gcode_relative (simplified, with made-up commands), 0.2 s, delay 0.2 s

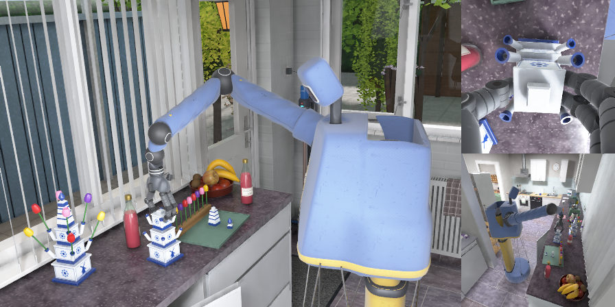R 761 -32 1143, -1 0 -100, -93 36 1, 51, tips 0 -37 176, 15 36 178, -15 36 178. Base. Camera -47 1626 1950, 27 -92 -29, -96 -27 -5

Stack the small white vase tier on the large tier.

G91 G1 X0.0 Y0.0 Z-3.5 A0.0 B0.0 C0.0 S35.8
